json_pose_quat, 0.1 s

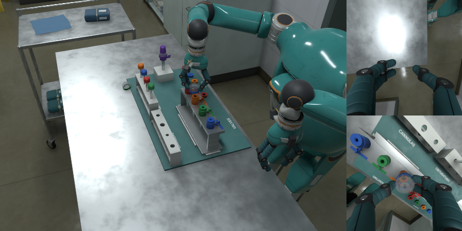R 458 -136 200, 1 1 -100, 72 -70 0, 32, tips 0 -25 145, 12 24 146, -12 24 146. L 401 337 251, 1 0 -100, -99 17 -1, 34, tips 0 26 145, 12 -25 147, -12 -25 146. Base. Camera 857 822 945, -23 -72 -65, -95 31 0
{"right": {"position": [0.458, -0.136, 0.200], "rotation": [0.001, -0.922, -0.388, -0.005], "gripper": 0.032, "thumb": [0.000, -0.025, 0.145], "index": [0.012, 0.024, 0.146], "middle": [-0.012, 0.024, 0.146]}, "left": {"position": [0.401, 0.337, 0.251], "rotation": [0.005, -0.643, 0.766, -0.002], "gripper": 0.034, "thumb": [0.000, 0.026, 0.145], "index": [0.012, -0.025, 0.147], "middle": [-0.012, -0.025, 0.146]}, "base": [0.000, 0.000, 0.000]}

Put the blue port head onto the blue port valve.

{"right": {"position": [0.456, -0.116, 0.200], "rotation": [0.002, -0.866, -0.499, -0.004], "gripper": 0.017, "thumb": [0.000, -0.014, 0.141], "index": [0.012, 0.015, 0.144], "middle": [-0.012, 0.015, 0.144]}, "left": {"position": [0.400, 0.337, 0.251], "index": [0.012, -0.025, 0.146]}}
